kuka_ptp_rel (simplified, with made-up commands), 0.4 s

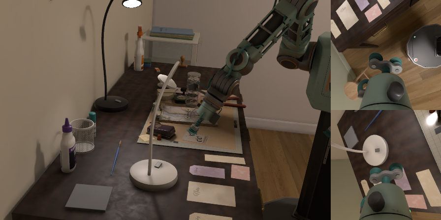R joints 133 -9 -24 109 -7 1 -105, 596 -392 128, 44 -31 -84, -89 -28 -37, 40. L joints 140 10 48 123 21 -11 89, 435 -7 181, 15 -38 -91, -90 33 -28, 40. Torso joints 575. Camera 1548 79 642, -79 -48 -39, -54 84 6

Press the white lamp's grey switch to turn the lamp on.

R: PTP_REL {A1 -5.22, A2 4.50, A3 -2.84, A4 -5.39, A5 -7.47, A6 6.41, A7 -17.54}
